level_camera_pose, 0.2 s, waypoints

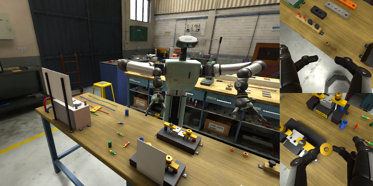R 133 494 899, -3 81 -59, -100 -4 0, 29, tips 0 -24 144, 23 77 145, 0 22 146, -23 77 145. L 662 466 773, -4 82 -56, -100 0 8, 39, tips 0 30 129, 23 -101 131, 0 -28 131, -23 -103 129. Base. Camera 655, 1 35 94, 100 -2 0
R533623475497581441400496500029t500500500i500500500m500500500r500500500 L666616443496582444400500508039t500500500i500500500m500500500r500500500 B500500500

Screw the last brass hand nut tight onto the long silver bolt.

R544623472502581441400497492014t500520493m500471487 L666617443496582444400500508040t500501500i500497497
